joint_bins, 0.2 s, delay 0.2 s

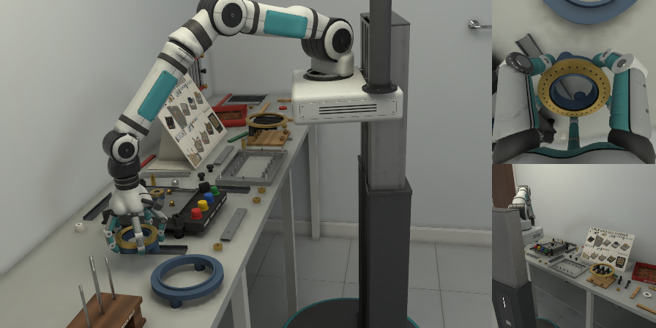R joints -38 65 71 0 44 31, 573 399 71, 0 0 -100, 99 11 0, 99, tips 0 -59 146, 55 -18 146, 34 46 146, -33 46 146, -55 -17 146. Torso joints 869. Base. Camera 146 1563 735, 11 -92 -37, -99 -8 -8

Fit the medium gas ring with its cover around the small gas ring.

141 112 153 128 119 115 136 128 128 128 128 128 128 128 128 128 128 128 128 128 128 128 128 128 128 128
